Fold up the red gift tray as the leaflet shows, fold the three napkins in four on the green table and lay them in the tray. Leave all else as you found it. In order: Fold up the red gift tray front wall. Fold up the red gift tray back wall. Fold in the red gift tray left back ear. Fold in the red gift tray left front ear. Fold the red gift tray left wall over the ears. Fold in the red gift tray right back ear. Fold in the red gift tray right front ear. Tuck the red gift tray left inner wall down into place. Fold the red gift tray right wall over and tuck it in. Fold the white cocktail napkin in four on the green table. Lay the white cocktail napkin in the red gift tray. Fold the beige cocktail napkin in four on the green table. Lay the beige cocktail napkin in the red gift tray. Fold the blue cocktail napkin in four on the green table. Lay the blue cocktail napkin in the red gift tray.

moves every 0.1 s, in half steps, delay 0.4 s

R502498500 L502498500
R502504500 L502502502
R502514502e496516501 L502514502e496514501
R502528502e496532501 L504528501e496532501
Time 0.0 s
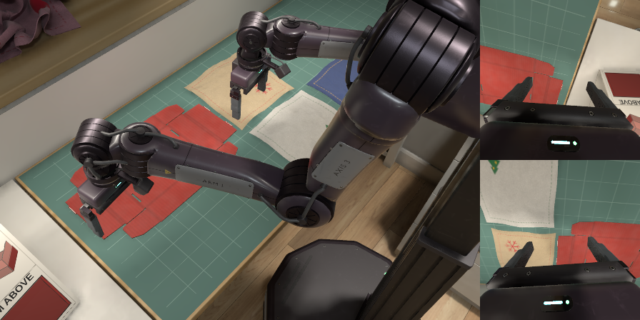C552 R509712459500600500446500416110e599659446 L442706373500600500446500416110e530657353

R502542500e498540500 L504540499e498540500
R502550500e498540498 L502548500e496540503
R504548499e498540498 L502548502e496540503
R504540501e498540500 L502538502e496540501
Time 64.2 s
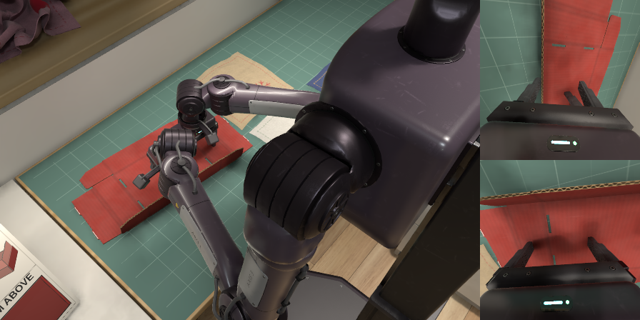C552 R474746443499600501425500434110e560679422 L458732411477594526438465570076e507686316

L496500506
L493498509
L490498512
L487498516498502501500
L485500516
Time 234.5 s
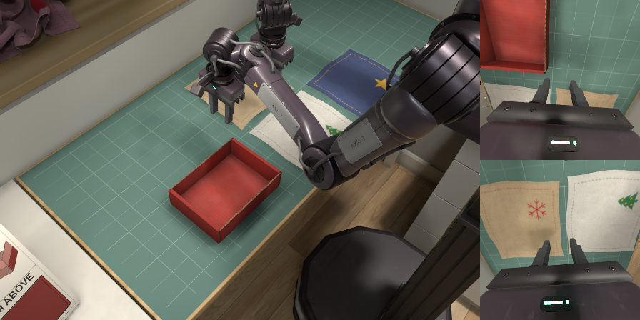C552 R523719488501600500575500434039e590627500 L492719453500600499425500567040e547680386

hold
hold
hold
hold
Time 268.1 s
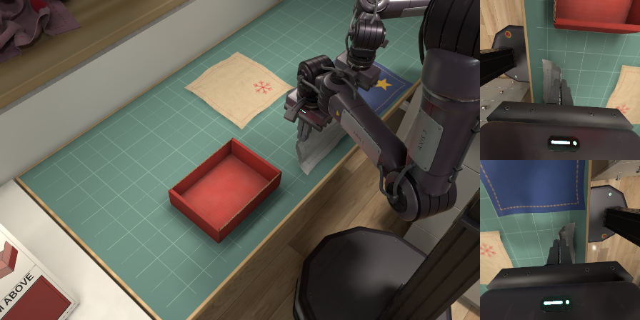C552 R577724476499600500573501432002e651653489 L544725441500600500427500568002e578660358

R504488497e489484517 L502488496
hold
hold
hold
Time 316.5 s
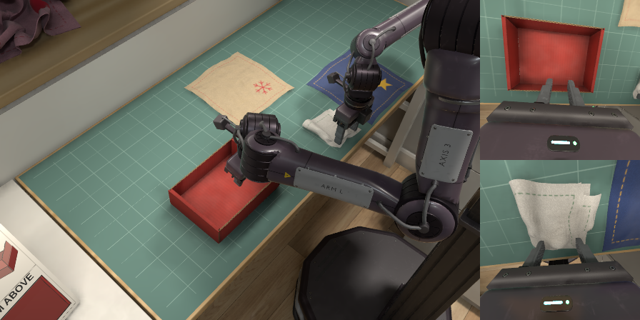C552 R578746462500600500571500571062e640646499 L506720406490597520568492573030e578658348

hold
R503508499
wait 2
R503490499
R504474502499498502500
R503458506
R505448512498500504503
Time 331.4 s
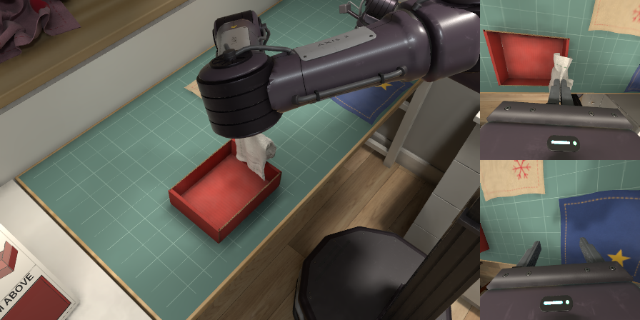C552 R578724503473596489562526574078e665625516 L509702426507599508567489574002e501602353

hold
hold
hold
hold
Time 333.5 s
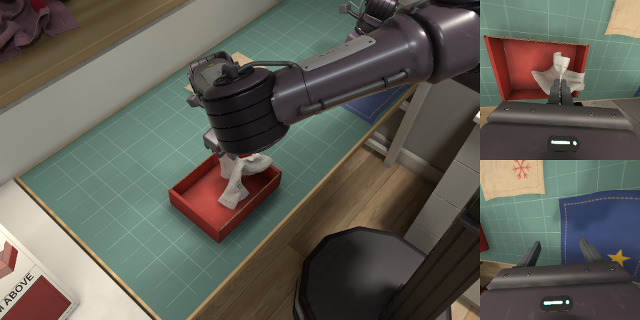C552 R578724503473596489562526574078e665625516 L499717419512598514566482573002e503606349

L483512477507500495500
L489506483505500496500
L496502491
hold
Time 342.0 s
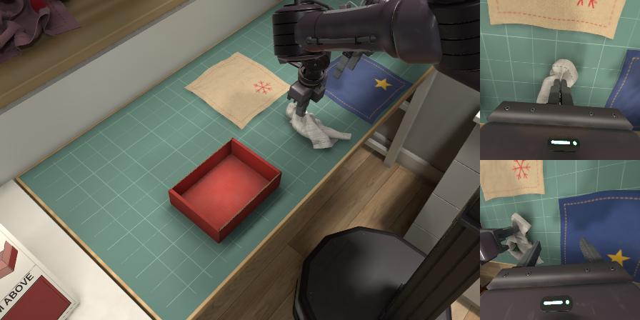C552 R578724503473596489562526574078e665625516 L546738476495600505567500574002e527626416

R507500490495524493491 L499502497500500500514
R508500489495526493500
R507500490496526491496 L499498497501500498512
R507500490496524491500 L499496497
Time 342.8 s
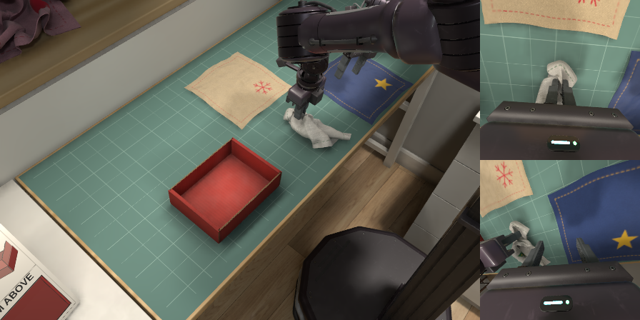C552 R580724501478597491581524553065e665627515 L546741476496600504567500574016e529627416

R504500488497526494497 L490452476507484490504
R507500488497524494500 L488464475505482491500
R507500488497524494497 L490472472505482491500
R507502488498526495500 L488476467505480491500
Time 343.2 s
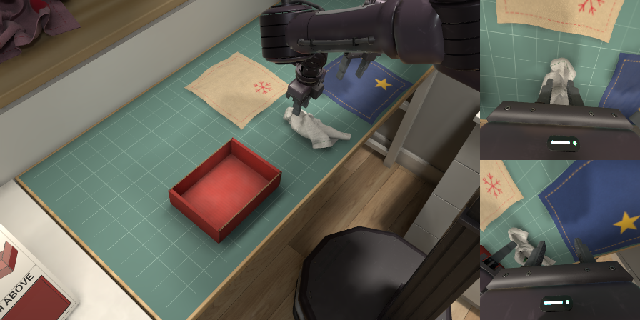C552 R581724499482598491592520532058e664629514 L545731474500599510561492579029e519622409

R505502487498526495500 L484476462503478490500
R504500488498526495500 L482480457503478490500
R504500488498526495496 L480482453502476492503
R506502485498526495500 L479484450500474491500
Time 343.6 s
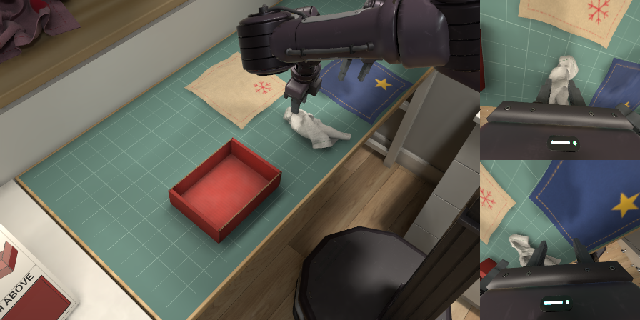C552 R583725496485598492598516513052e663630513 L542724468505599515548485586033e511619398

R504502484498526495500 L478486447500472491500
R503500486498526495500 L477490442498470490500
R503500486500526496496 L475492441498470490500
R502502483499526497500 L480496448498474492500
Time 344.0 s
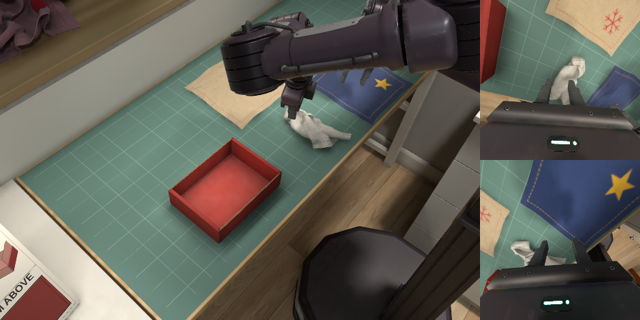C552 R583725494487599494599513495048e663632512 L538720459508598517532481593033e507618388

R502504483497526496500 L487498461496482495500
R501504485497526496500 L493498480498490499500
R503504486500526496497
R502504483500526496500
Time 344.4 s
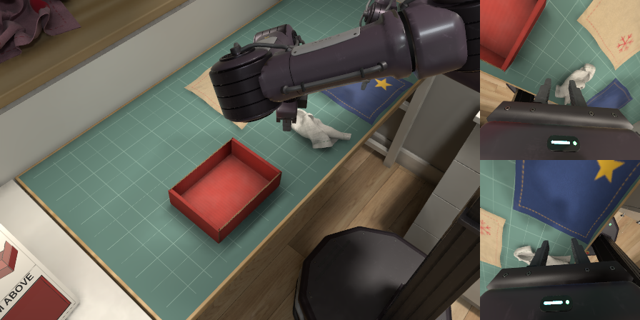C552 R584726491489599495596509472044e662635510 L533719446511598518507481598036e504616370

R501504480499526497500
R501504480499528497500 L501500498
R501504480499528497497
R501504480499526497500
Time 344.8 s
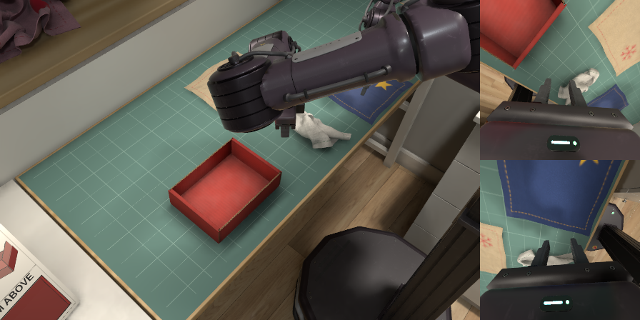C552 R584727487492600496588505453041e661638507 L532718444511598518502482598036e504616367

R501504482499526497500
R499506481499526497500
R499506481500526496500
R499506481499526497500
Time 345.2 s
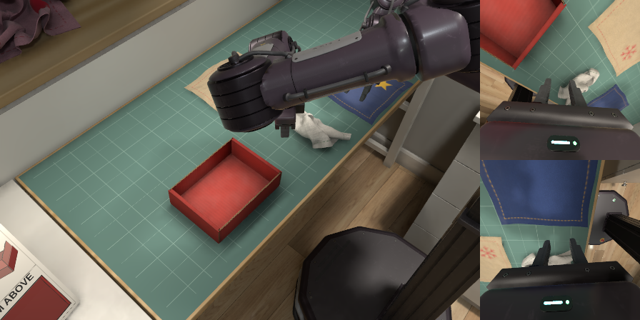C552 R584728483493600497576503436038e660641504 L531719444511598518502482598036e504616367

R501506482499528497497
R500506479499528497500
R499506481499526497500
R499508481499526497500
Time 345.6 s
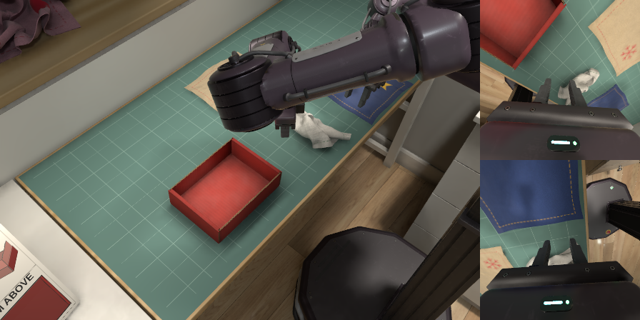C552 R583730479495600498562501421038e659644501 L531719444511598518502482598036e504616367

R499508481499526497500
R498506483499526497500
R498506483499528497500
R499508481499530497500
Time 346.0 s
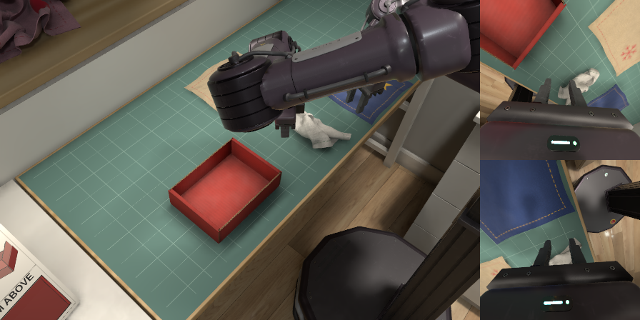C552 R583731476497600498546499411035e658646498 L531719444511598518502482598036e504616367

R496510482499532497497
R495510479499534497500
R497510480499536497500
R497512480498534499500
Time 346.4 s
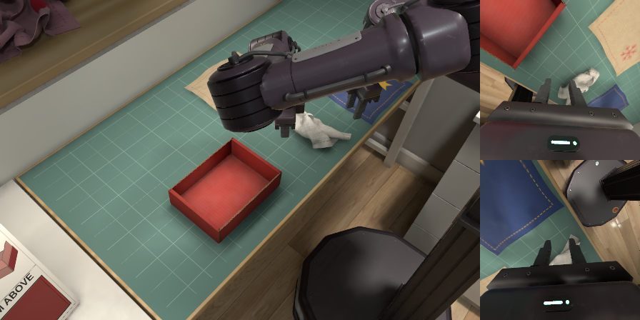C552 R582733472499600497523498403035e656650493 L531719444511598518502482598036e504616367

R496514482500530500500
R494514486500524500500
R498518487500520500500
R499522493500512500500
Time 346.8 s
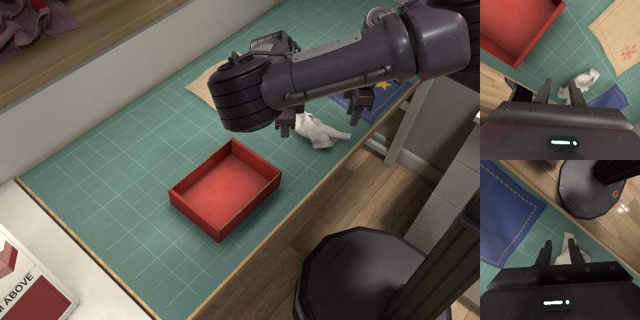C552 R581736468500600497499497400032e655653489 L531719444511598518502482598036e504616367

R502528496500506500500
R500530500
R501526498
R501514498
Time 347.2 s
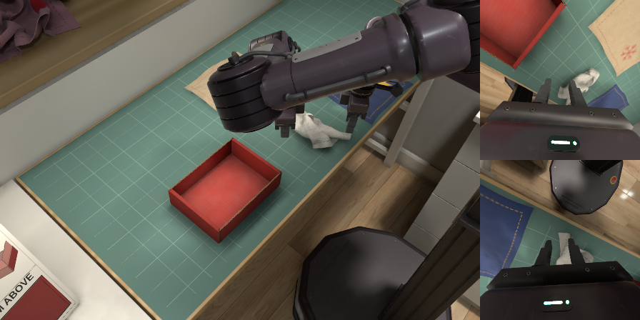C552 R580740465500600497481497402032e655655485 L531719444511598518502482598036e504616367

hold
hold
hold
hold
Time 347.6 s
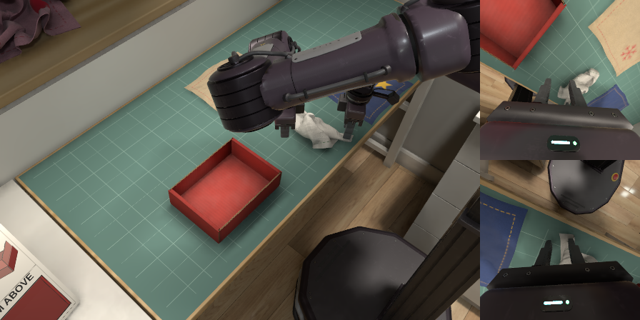C552 R580746465500600497480497402032e654655485 L531719444511598518502482598036e504616367

hold
L502498501
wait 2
L503500499
hold
R503502499
R502506496
R500506496
R500506496
R502508496
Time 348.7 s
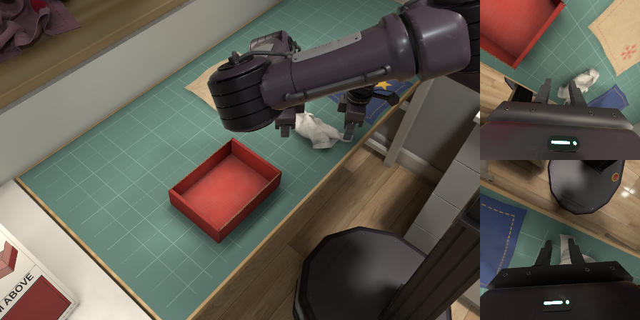C552 R580746465500600497480497402032e654655485 L532719444511598518502482598036e504616368

R502506496
R502506496500500500495
R501504494
R502504492501500498490
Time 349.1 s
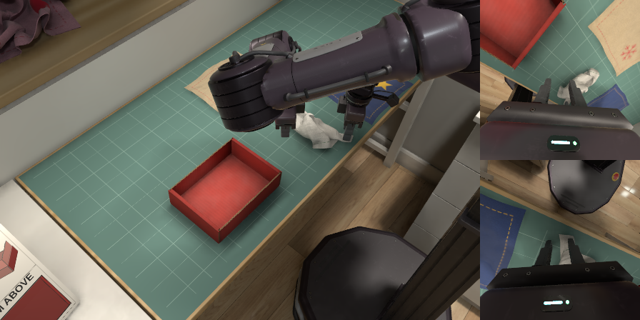C552 R580747464499600497480497402032e654655485 L532719444511598518502482598036e504616368

R501504489
R503506495500500500496
R503506495497500501500
R503504495496500500496
R503504495498500499500
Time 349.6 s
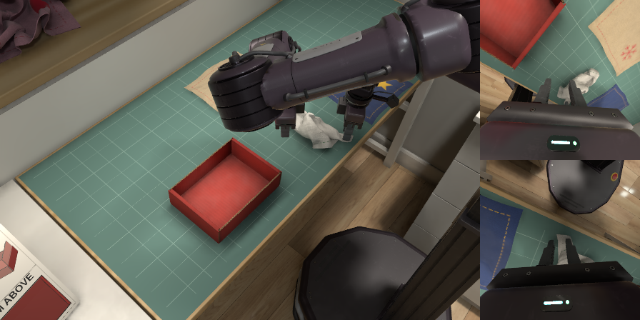C552 R579746463499600497480497402022e654655484 L532719444511598518502482598036e504616368

R503506495501500498495
hold
R503506495500500500497
R504506493
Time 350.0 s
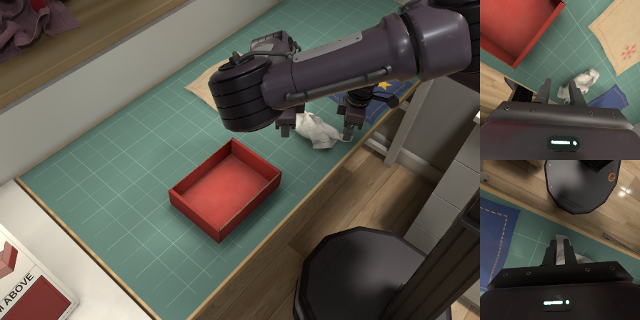C552 R579746462499600495480495402014e654655484 L532719444511598518502482598036e504616368

R504506493
hold
R502506492
hold
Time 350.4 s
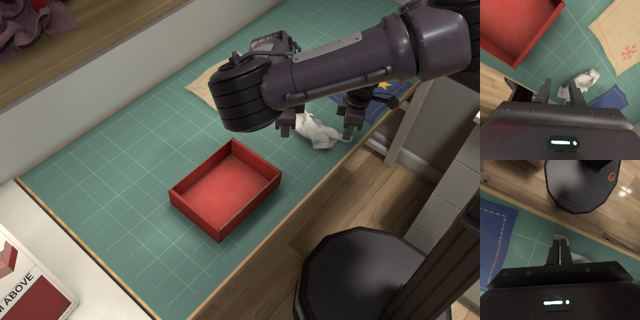C552 R579746461499600495480495402003e654655484 L532719444511598518502482598036e504616368

hold
hold
hold
hold
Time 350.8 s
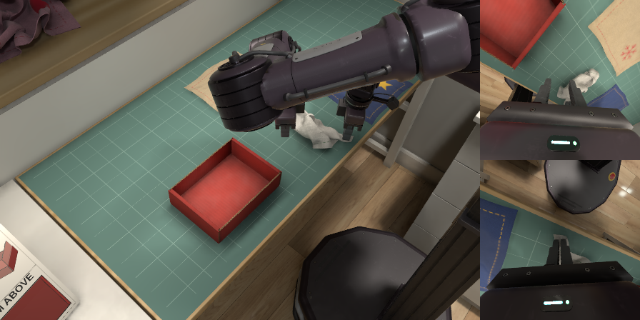C552 R579746461499600495480495402003e654655484 L532719444511598518502482598036e504616368

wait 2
R503500495501500498504
R503494495505500498508
R502490496506498497500
R504488497505498498521
R504492497503500499500 L503498499
R505496498500500500513
R504498500500500500500
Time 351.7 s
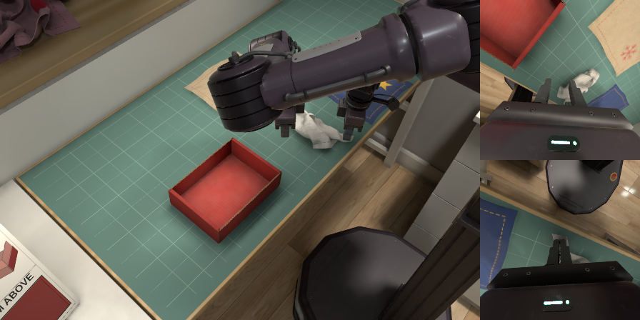C552 R579746460500600498480498402007e654656483 L531719444511598518502482598036e504616368

R504498500500500500508
R504498497
R504500497
R504504497
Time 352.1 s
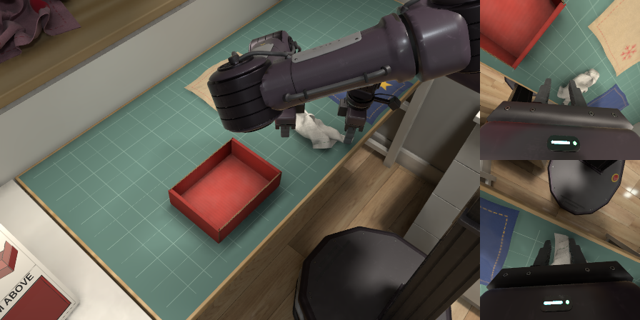C552 R580744460501600499480500402036e654656483 L532719444511598518502482598036e504616368

R503508499
R502512501
R502514501
hold
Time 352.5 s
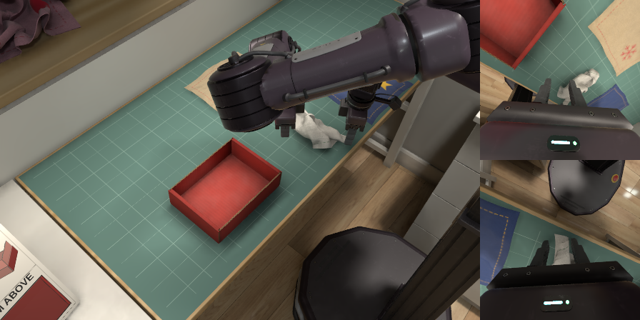C552 R580745460501600499480499402044e654656483 L532719444511598518502482598036e504616368

hold
hold
hold
R503502499
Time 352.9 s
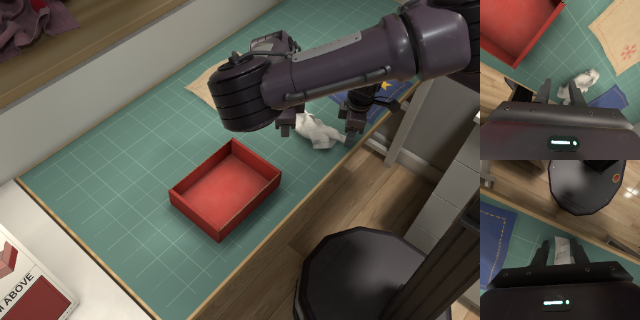C552 R580747460501600499480500402044e653656483 L532719444511598518502482598036e504616368

hold
R503504499
hold
hold
hold
R503504499500500500495
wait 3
R503504499498500499493
hold
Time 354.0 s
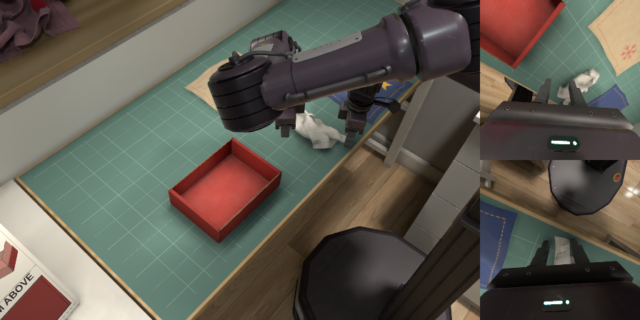C552 R580747460500600500480500402043e654655483 L532719444511598518502482598036e504616368

hold
hold
R502504496500500500494
hold
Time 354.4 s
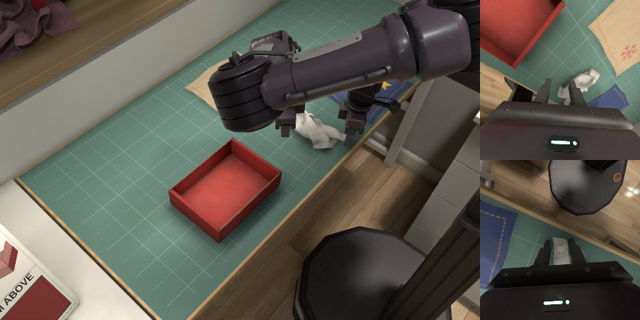C552 R580747460501600500480500402033e653655483 L532719444511598518502482598036e504616368

hold
R503506499
R503506499498500499492
hold
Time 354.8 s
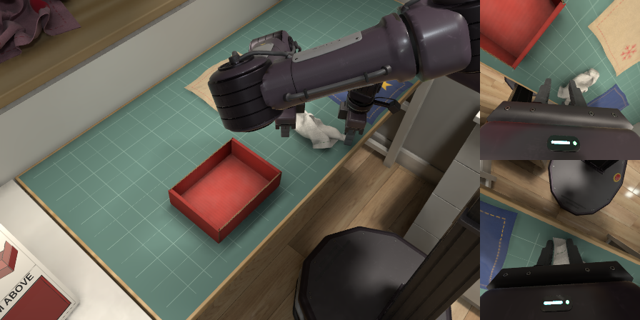C552 R580747460500600500480500402027e653656483 L532719444511598518502482598036e504616368

R502504496
hold
R502504496500500500496
R502506496
hold
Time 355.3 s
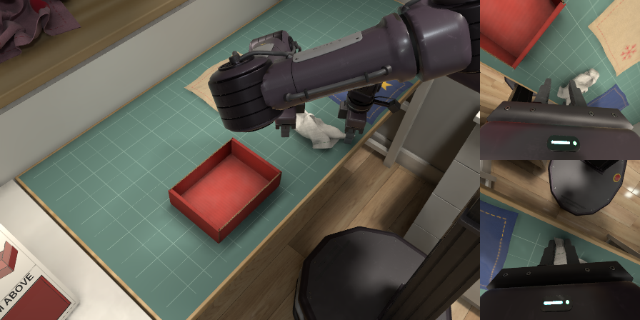C552 R580747460501600500480500402020e653656483 L532719444511598518502482598036e504616368

hold
R501504498498500499495
hold
R502506496
hold
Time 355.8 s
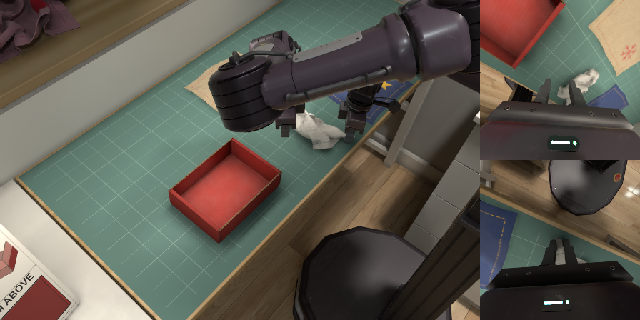C552 R580747460501600500480500402015e653656483 L532719444511598518502482598036e504616368

R502504496499500502496
hold
hold
hold
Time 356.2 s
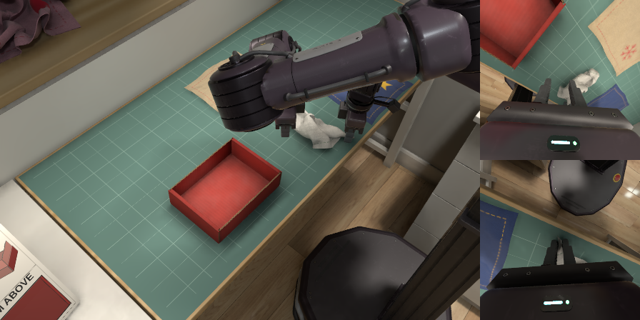C552 R580747460501600500480500402011e653656483 L532719444511598518502482598036e504616368

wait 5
R501506494
hold
R501504494
hold
hold
hold
hold
